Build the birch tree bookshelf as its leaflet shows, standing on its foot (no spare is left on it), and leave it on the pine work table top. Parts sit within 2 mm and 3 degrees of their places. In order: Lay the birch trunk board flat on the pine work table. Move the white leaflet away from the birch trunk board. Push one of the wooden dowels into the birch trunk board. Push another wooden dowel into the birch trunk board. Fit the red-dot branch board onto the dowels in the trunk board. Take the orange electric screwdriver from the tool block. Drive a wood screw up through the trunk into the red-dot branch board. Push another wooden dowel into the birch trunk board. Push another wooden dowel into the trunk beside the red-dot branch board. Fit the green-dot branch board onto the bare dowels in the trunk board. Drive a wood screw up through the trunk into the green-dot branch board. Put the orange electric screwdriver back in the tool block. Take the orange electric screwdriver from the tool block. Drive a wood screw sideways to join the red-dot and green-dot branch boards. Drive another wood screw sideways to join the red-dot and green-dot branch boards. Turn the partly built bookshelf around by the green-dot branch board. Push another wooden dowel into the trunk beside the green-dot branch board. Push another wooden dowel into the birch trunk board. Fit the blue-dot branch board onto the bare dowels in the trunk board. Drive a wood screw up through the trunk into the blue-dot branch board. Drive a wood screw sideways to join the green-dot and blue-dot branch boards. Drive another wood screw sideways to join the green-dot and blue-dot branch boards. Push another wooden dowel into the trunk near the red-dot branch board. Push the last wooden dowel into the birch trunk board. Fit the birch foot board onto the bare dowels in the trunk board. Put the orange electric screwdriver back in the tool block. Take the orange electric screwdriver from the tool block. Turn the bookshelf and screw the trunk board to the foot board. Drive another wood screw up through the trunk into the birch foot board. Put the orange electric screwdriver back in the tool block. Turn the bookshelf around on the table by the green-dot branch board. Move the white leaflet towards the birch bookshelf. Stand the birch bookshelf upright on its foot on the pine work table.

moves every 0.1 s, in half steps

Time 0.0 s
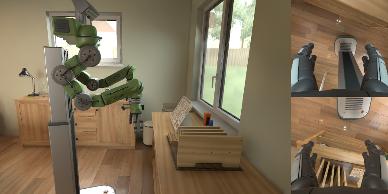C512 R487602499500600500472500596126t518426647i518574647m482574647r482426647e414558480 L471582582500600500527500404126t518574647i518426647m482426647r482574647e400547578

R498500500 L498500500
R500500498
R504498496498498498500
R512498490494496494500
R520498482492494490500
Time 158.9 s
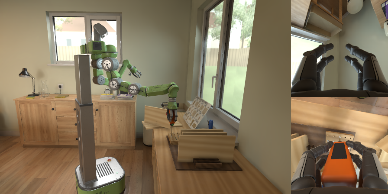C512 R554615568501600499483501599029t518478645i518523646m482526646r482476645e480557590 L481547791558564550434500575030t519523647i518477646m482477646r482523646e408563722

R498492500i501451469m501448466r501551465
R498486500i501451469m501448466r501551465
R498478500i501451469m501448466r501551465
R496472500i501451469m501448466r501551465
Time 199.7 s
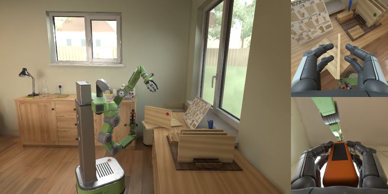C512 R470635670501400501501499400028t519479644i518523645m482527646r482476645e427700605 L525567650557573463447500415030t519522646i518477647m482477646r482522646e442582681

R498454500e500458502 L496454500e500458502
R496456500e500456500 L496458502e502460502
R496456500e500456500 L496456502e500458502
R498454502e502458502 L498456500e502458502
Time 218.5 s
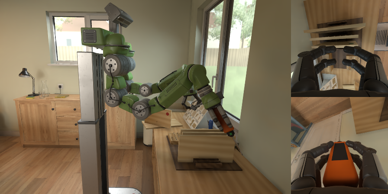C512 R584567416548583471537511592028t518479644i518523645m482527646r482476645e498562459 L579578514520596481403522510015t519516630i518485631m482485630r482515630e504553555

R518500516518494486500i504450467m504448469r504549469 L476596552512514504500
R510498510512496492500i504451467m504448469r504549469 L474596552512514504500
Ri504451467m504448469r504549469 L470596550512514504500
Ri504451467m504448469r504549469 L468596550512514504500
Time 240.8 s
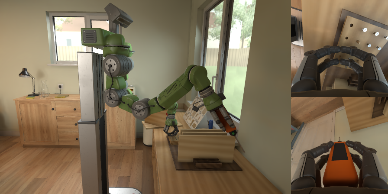C512 R588567418554582480535500594028t518479644i518523645m482527646r482476645e498561457 L554647565501600496596500526000t519508630i518495630m482492631r482508631e476585572

Ri504450467m505448469r505549470 L498484502
Ri504450467m505448469r505549470 L498486502
Ri504450466m505448469r505549470 L498490500
Ri504450466m505448469r505549470
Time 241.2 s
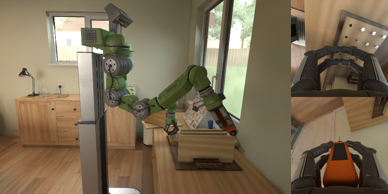C512 R588567418554582480535500594028t518479644i518523645m482527646r482476645e498561457 L554645565501600496596500526000t519508630i518495630m482492631r482508632e476585572

Ri504450466m505448469r505549470 Lr500495497
Ri504451466m505448469r505549470 L498498502
Ri504451466m505448469r505549470
Ri504451466m505448469r505549470
Ri504450466m505448469r505549470
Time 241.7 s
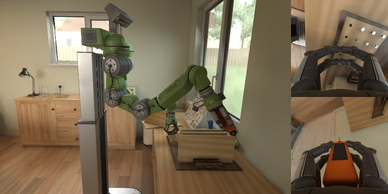C512 R588567418554582480535500594028t518479644i518523645m482527646r482476645e498561457 L554645565501600496596500526000t519508630i518495630m482492631r482508632e476585572

Ri504450466m505448469r505549470 L498488502
Ri504451466m505448469r505549470 L498462502t500499499
Ri504451466m505448469r505549470 L498434502
Ri504451466m505448469r505549470 L498408500
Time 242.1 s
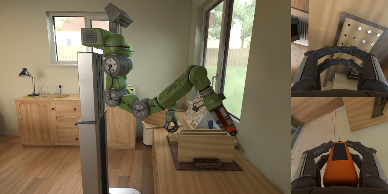C512 R588567418554582480535500594028t518479644i518523645m482527646r482476645e498561457 L554638565501600496596500527000t519508630i518495630m482492631r482508632e476583572

Ri504451466m505448469r505549470 L498394500
Ri504450466m505448469r505549470 L500388502
Ri504451466m505448469r505549470 L500388504
Ri504451466m505448469r505549470 L500392504
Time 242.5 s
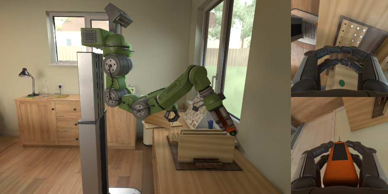C512 R588567418554582480535500594028t518479644i518523645m482527646r482476645e498561457 L554615565502600496596499527000t519508630i518495630m482492631r482508632e479575572

Ri504451466m505448469r505549470 L500404504500494502500
Ri504451466m505448469r505549470 L500426508500486502500
Ri504451466m505448469r505549470 L500452514500478504500
Ri504451466m505448469r505549470e502500500 L502476518500470504500e506458504
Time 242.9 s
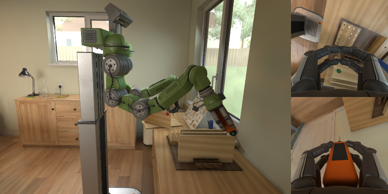C512 R588567418554582480535500594028t518479644i518523645m482527646r482476645e498561457 L554599566501600497594500535000t519508630i518495630m482492631r482508632e481564572

Ri504451466m505448469r505549470 L506490520498464502500
Ri504451466m505448469r505549470 L506498522498462502500
Ri504451466m505448469r505549470 L504500522500462502500
Ri504451466m505448469r505549470 L504498522500462502500
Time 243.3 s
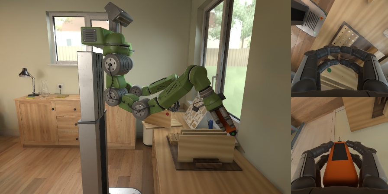C512 R588568418554582480535500594028t518479644i518523645m482527646r482476645e498562457 L556598571500600496581502559000t519508630i518495630m482492631r482508632e482559573

Ri504451466m505448469r505549470 L504500520500462502500
Ri504451466m505448469r505549470 L506500520500462502500
Ri504451466m505448469r505549470 L504500520500462502500e510502504
Ri504451466m505448469r505549470 L504498520500462500500e510506504
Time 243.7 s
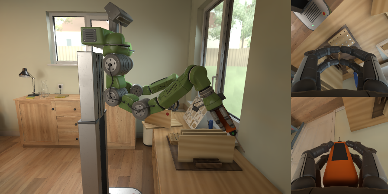C512 R588567418554582480535500594028t518479644i518523645m482527646r482476645e498562457 L557599574499600496561504579000t519508630i518495630m482492631r482508632e484558574

Ri504451466m505448469r505549470 L506498522500460500500t500499499e512502506
Ri504451466m505448469r505549470 L504498522500460502500i500502498
Ri504451466m505448469r505549470 L502500522500462502500i500502498
Ri504451466m505448469r505549470 L502498522500462502500i500502499
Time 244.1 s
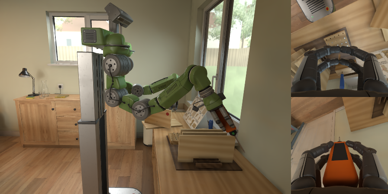C512 R588567418554582480535500594028t518479644i518523645m482527646r482476645e498562457 L558599578499600496539504592000t519508630i518495630m482492631r482508632e485557575

Ri504451466m505448469r505549470 L502498522500462502500e510500506
Ri504451466m505448469r505549470 L502498522500462502500e508500506
Ri504451466m505448469r505549470 L502500524500462502500i500502499e508498506
Ri504451466m505448469r505549470 L502498524500462502500e508494506
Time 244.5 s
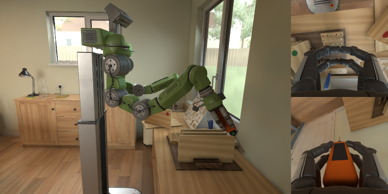C512 R588567418554582480535500594028t518479644i518523645m482527646r482476645e498562457 L560598583499600495508505600000t519508630i518495630m482492631r482508632e486557576

Ri504451466m505448469r505549470 L500500524500462502500e508498506
Ri504451466m505448469r505549470 L500498522500462502500e508498506
Ri504451466m505448469r505549470 L500500522500462502500e508498506
Ri505451466m505448469r505549470 L502498522500462502500e508500508
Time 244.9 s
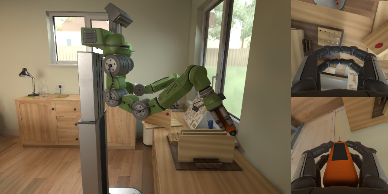C512 R588567418554582480535500594028t518479644i518523645m482527646r482476645e498562457 L560598588498600495480505598000t519508630i518495630m482492631r482508632e488556578

Ri505451466m505448469r505549470 L502498522500462502500e510500508
Ri505451466m505448469r505549470 L502498524500462502500
Ri505451466m505448469r505549470 L500500524500462502500
Ri505451466m505448469r505549470 L500500524500462502500
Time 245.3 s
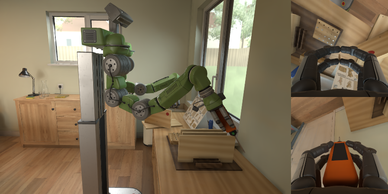C512 R588567418554582480535500594028t518479644i518523645m482527646r482476645e498562457 L561598593498600494453504588000t519508630i518495630m482492631r482508632e489555579

Ri505451466m505448469r505549470 L498498524500462502500
Ri505451466m505448469r505549470e502496500 L498498524500462502500e508504508
Ri505451466m505448469r505549470 L498500524500462502500e508504508
Ri505451466m505448469r505549470 L498500526502462504500e508498508
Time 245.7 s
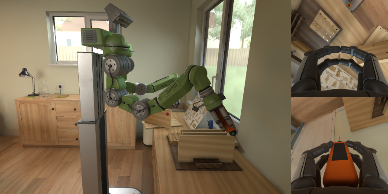C512 R588567418553582480535500594028t518479644i518523645m482527646r482476645e498562457 L561599597498600493431503572000t519508630i518495630m482492631r482508632e490555581

Ri505451466m505448469r505549470 L498498524502462504500t500498500i500503499e510494508
Ri505451466m505448469r505549470 L496498524500462502500
Ri505451466m505448469r505549470 L496498524500462502500
Ri505451466m505448469r505549470 L496498524502462502500e506500508
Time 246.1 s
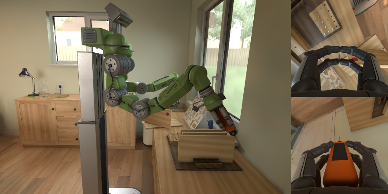C512 R588567418554582480535500594028t518479644i518523645m482527646r482476645e498561457 L561599602497600493413501550000t519508630i518495630m482492631r482508632e491553583

Ri505451466m505448469r505549470 L498498524502462502500t500499499i500502498e508500510
Ri505451466m505448469r505549470 L498500524500462502500e508498510
Ri505451466m505448469r505549470 L498498524500462504500
Ri505451466m505448469r505549470 L496500524500460504500i500502499
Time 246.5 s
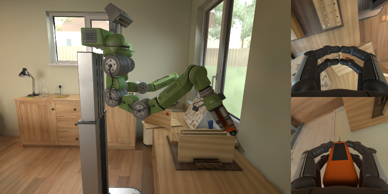C512 R588567418554582480535500594028t518479644i518523645m482527646r482476645e498562457 L561599607497600493404499527000t519508630i518495630m482492631r482508632e492553585

Ri505451466m505448469r505549470 L496498520500468502500
Ri505451466m505448469r505549470 L496498512502482500500
Ri505451466m505448469r505549470
Ri505451466m505448469r505549470
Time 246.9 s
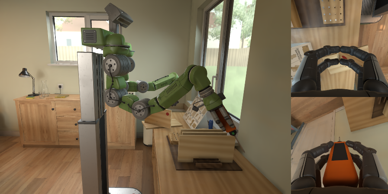C512 R588567418554582480535500594028t518479644i518523645m482527646r482476645e498562457 L561598610497600493400498508000t519508630i518495630m482492631r482508632e492552585

Ri505451466m505448469r505549470 Li500503498
Ri505451466m505448469r505549470
Ri505451466m505448469r505549470 Li500503499
Ri505451466m505448469r505549470 L498500500
Ri505451467m505448469r505549471
Ri505451467m505448469r505549471
Ri505451466m505448469r505549470
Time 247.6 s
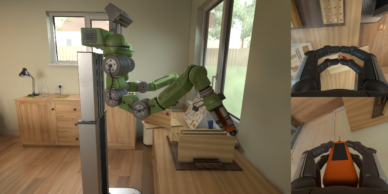C512 R588567418554582480535500594028t518479644i518523645m482527646r482476645e498562457 L561599610497600493400498508000t519508630i518495630m482492631r482508632e492552585

Ri505451467m505448469r505549470
Ri505451467m505448469r505549470
Ri505451467m505448469r505549470 L496500508500488502500
Ri505451467m505448469r505549470e502496500 L494500518500472502500e506506508
Ri505451467m505448469r505549470 L494498524500462502500e506504510
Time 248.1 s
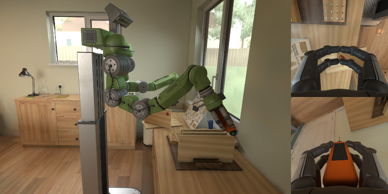C512 R588567418554582480535500594028t518479644i518523645m482527646r482476645e498561457 L560599611497600493400497499000t519508630i518495630m482492631r482508632e493552586

Ri505451467m505448469r505549470 L494498526500462502500e506498510
Ri505451467m505448469r505549470 L492498526500462504500e506492510
Ri505451467m505448469r505549470e502506498 L492500524502462504500
Ri505451467m505448469r505549470 L494500524502462504500
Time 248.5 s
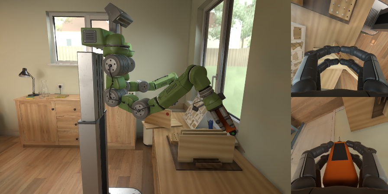C512 R588567418554582480535500594028t518479644i518523645m482527646r482476645e498561458 L559599617496600492406494468000t519508630i518495630m482492631r482508632e494551588

Ri505451467m505448469r505549470 L494500526502462502500
Ri505451467m505448469r505549470 L494498526502462502500
Ri505451467m505448469r505549470 L492498524500462504500
Ri505451467m505448469r505549470e502496500 L492498524500462504500e506500512
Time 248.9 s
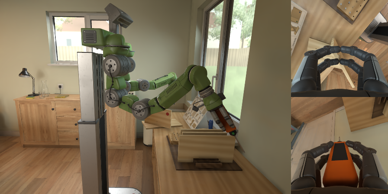C512 R588567418554582480535500594028t518479644i518523645m482527646r482476645e498562457 L558599622496600491418492443000t519508630i518495630m482492631r482508632e494549590

Ri505451467m505448469r505549470 L492498524502462502500i500502498e506502512
Ri505451467m505448469r505549470 L492498526502462502500e504496510
Ri505451467m505448469r505549470 L490498526502462504500e504492510
Ri505451467m505448469r505549470e502504498 L490500524502462504500i500502499e504492510
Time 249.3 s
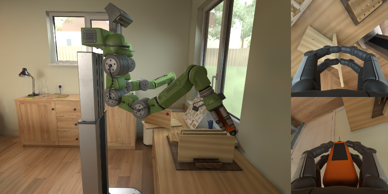C512 R588567418554582480535500594028t518479644i518523645m482527646r482476645e497561458 L557599628495600491438490422000t519508630i518495630m482492631r482508632e495548593

Ri505451467m505448469r505549470 L490500524502462504500e502494510
Ri505451467m505448469r505549470 L490498524502462504500
Ri505451467m505448469r505549470 L488498524502462504500
Ri505451467m505448469r505549470 L488498526502462502500
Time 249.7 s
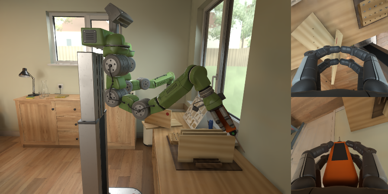C512 R588567418554582480535500594028t518479644i518523645m482527646r482476645e498562457 L555599632495599491459490409000t519508630i518495630m482492631r482508632e495547595

Ri505451467m505448469r505549470 L488498526502462502500
Ri505451467m505448469r505549470 L488498524502462504500
Ri505451467m505448469r505549470e502496500 L490498524502462504500e506504512
Ri505451467m505448469r505549470 L490500524502462504500e506506514
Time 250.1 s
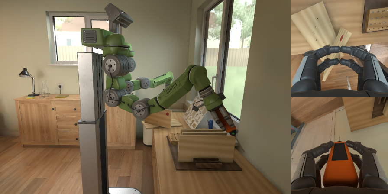C512 R588567418554582480535500594028t518479644i518523645m482527646r482476645e498561457 L553599637495599491486490401000t519508630i518495630m482492631r482508632e495546597

Ri505451467m505448469r505549470 L488500526502462504500e504498514
Ri505451467m505448469r505549470 L488498524502462504500e502494512
Ri505451467m505448469r505549470e504508500 L486498524502462504500
Ri505451467m505448469r505549470 L486498524502462504500
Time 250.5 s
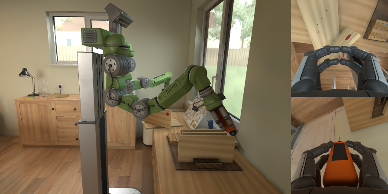C512 R588567418554582480535500594028t518479644i518523645m482527646r482476645e498561458 L551599643494599490518491402000t519508630i518495630m482492631r482508632e496545600

Ri505451467m505448469r505549470 L486498524502462504500i500503499
Ri505451467m505448469r505549470e502496500 L484498524502462504500e500500512
Ri505451467m505448469r505549470 L484500524502462504500e500504512
Ri505451467m505448469r505549470 L484500524502462504500e500500512
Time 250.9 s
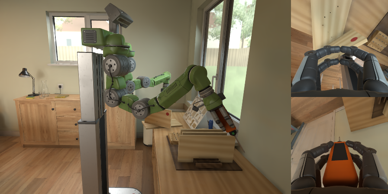C512 R588567418554582480535500594028t518479644i518523645m482527646r482476645e498561458 L548599648494599490545494411000t519508630i518495630m482492631r482508632e495544603

Ri505451467m505448469r505549470 L484498524504462504500e500496512
Ri505451467m505448469r505549470 L484498522504462504500
Ri505451467m505448469r505549470 L484498522502462504500
Ri505451467m505448469r505549470 L484498524502462504500
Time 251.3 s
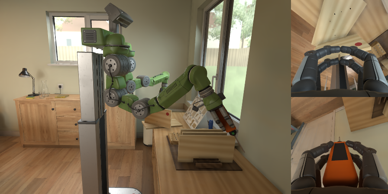C512 R588567418554582480535500594028t518479644i518523645m482527646r482476645e498561458 L545599653494599490568497427000t519508630i518495630m482492631r482508632e495543605

Ri505451467m505448469r505549470e502496500 L486500524502462504500e502500514
Ri505451467m505448469r505549470 L486512522502466504500i500502498
Ri505451467m505448469r505549470 L488528518502472502500
Ri505451467m505448469r505549470e506508498 L492556510502482502500e500508504
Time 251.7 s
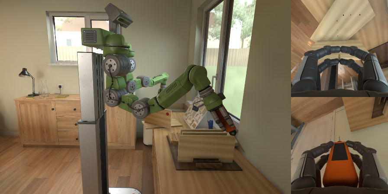C512 R588567418554582480535500594028t518479644i518523645m482527646r482476645e497561458 L543602657493599489582499443000t519508630i518495630m482492631r482508632e495544608

Ri505451467m505448469r505549470 L494582504502492500500i500502499
Ri505451467m505448469r505549470 L496600500502498500500
Ri505451467m505448469r505549470 L498608500
Ri505451467m505448469r505549470 L498612498
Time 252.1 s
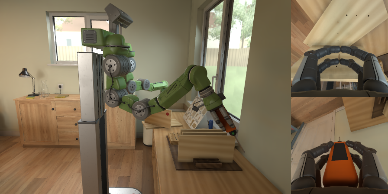C512 R588567418554582480535500594028t518479644i518523645m482527646r482476645e498562457 L543625658493599489585500447000t519508630i518495630m482492631r482508631e495550609

Ri505451467m505448469r505549470 L498612500
Ri505451467m505448469r505549470 L498606500502500498500
Ri505451467m505448469r505549470 L498598500
Ri505451467m505448469r505549470 L498576498
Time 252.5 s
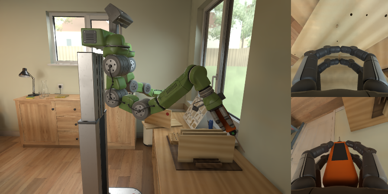C512 R588567418554582480535500594028t518479644i518523645m482527646r482476645e498562457 L543647658493599489585500447000t519508630i518495630m482492631r482508631e498559611

Ri505451467m505448469r505549470 L498552498
Ri505451467m505448469r505549470 L498526500
Ri505451467m505448469r505549470 Li500503499
Ri505451467m505448469r505549470
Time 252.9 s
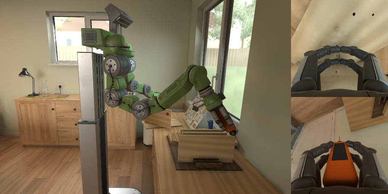C512 R588567418554582480535500594028t518479644i518523645m482527646r482476645e498562457 L543652658493599489585500447000t519508630i518495630m482492631r482508631e498561612

Ri505451467m505448469r505549470 L498498498
Ri505451467m505448469r505549470
Ri505451467m505448469r505549470
Ri505451467m505448469r505549470
Ri505451467m505448469r505549470 L496498500i500502498
Ri505451467m505448469r505549470 L492496500
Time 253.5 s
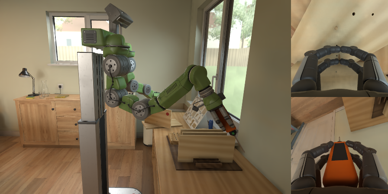C512 R588567418554582480535500594028t518479644i518523645m482527646r482476645e498562457 L543652658493599490585500447000t519508630i518495630m482492631r482508631e498561611

Ri505451467m505448469r505549470 L488496498e492510494
Ri505451467m505448469r505549470e504498498 L486498498i500502499e490518492
Ri505451467m505448469r505549470 L488502498
Ri505451467m505448469r505549470 L494502500
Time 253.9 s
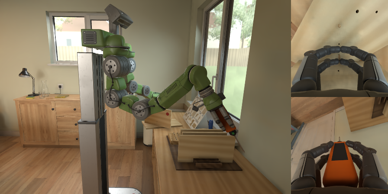C512 R588567418554582480535500594028t518479644i518523645m482527646r482476645e498562457 L541651658494599490585500447000t519508630i518495630m482492631r482508631e496564610

Ri505451467m505448469r505549470 L496506498
Ri505451467m505448469r505549470 L498506498
Ri505451467m505448469r505549470 L498506498
Ri505451467m505448469r505549470 L498506500
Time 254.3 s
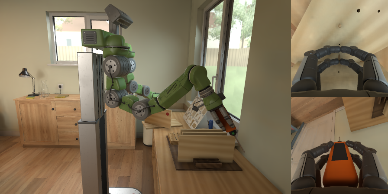C512 R588567418554582480535500594028t518479644i518523645m482527646r482476645e498562457 L540653658493599490585500447000t519508630i518495630m482492631r482508631e496564610

Ri505451467m505448469r505549470 L498506500
Ri505451467m505448469r505549470 L498504500
Ri505451467m505448469r505549470 Li500503499
Ri505451467m505448469r505549470 L498502500
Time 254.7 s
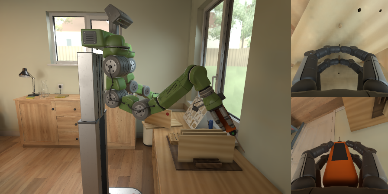C512 R588567418554582480535500594028t518479644i518523645m482527646r482476645e498562457 L540653658493599489585500447000t519508630i518495630m482492631r482508631e496564610

Ri505451467m505448469r505549470
Ri505451467m505448469r505549470
Ri505451467m505448469r505549470
Ri505451467m505448469r505549470 L498496498i500502498
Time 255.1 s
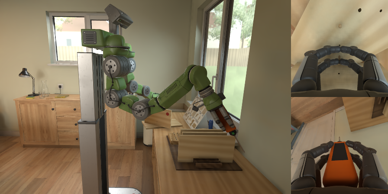C512 R588567418554582480535500594028t518479644i518523645m482527646r482476645e498562457 L540654658493599490585500447000t519508630i518495630m482492631r482508631e496564610

Ri505451467m505448469r505549470 L498494498
Ri505451467m505448469r505549470 L500490500
Ri505451467m505448469r505549470 L500488500i500502499
Ri505451467m505448469r505549470 L502488500
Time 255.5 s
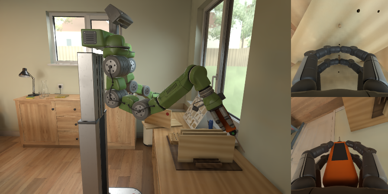C512 R588567418554582480535500594028t518479644i518523645m482527646r482476645e498562457 L540652658493599490585500447000t519508630i518495630m482492631r482508631e496564610

Ri505451467m505448469r505549470 L504490500
Ri505451467m505448469r505549470 L506492502
Ri505451467m505448469r505549470 L508496502
Ri505451467m505448469r505549470 L508496502
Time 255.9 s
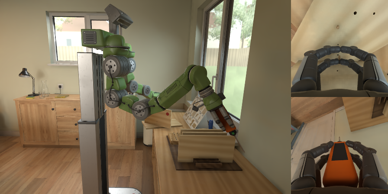C512 R588567418554582480535500594028t518479644i518523645m482527646r482476645e498562457 L542651658493599490585500447000t519508630i518495630m482492631r482508631e497563611

Ri505451467m505448469r505549470 L506498502
Ri505451467m505448469r505549470
Ri505451467m505448469r505549470
Ri505451467m505448469r505549470 Li500503499
Ri505451467m505448469r505549470
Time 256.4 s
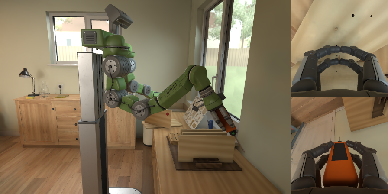C512 R588567418554582480535500594028t518479644i518523645m482527646r482476645e498562457 L543651659493599490585500447000t519508630i518495630m482492631r482508631e498563611

Ri505451467m505448469r505549470
Ri505451467m505448469r505549470 L496498500
Ri505451467m505448469r505549470 L492498498
Ri505451467m505448469r505549470 L488500498i500502498
Rt498535480i505451467m505448469r505549470 L486500498
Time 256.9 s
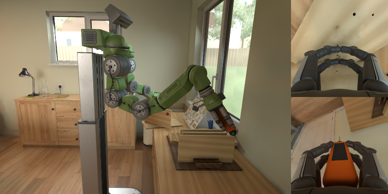C512 R588567418554582480535500594028t518479644i518523645m482527646r482476645e498562457 L542651658494599490585500447000t519508630i518495630m482492631r482508631e497563611

Ri505451467m505448469r505549470 L488502498
Ri505451467m505448469r505549470 L492502500i500502499
Ri505451467m505448469r505549470 L494502500
Ri505451467m505448469r505549470 L496504500
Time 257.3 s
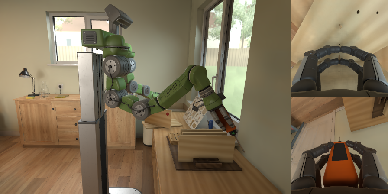C512 R588567418554582480535500594028t517478644i518523645m482527646r482476645e498562457 L540652658493599490585500447000t519508630i518495630m482492631r482508631e496564610

Rt500535481i505451467m505448469r505549470 L498506500
Ri505451467m505448469r505549470 L498506500
Ri505451467m505448469r505549470 L498504498
Ri505451467m505448469r505549470 L498502498
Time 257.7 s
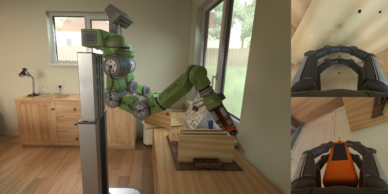C512 R588567418554582480535500594028t518479644i518523645m482527646r482476645e498562457 L540653658493599490585500447000t519508630i518495630m482492631r482508631e496564611

Ri505451467m505448469r505549470 L498502500
Ri505451467m505448469r505549470 L498502500
Ri505451467m505448469r505549470 Li500503499
Ri505451467m505448469r505549470
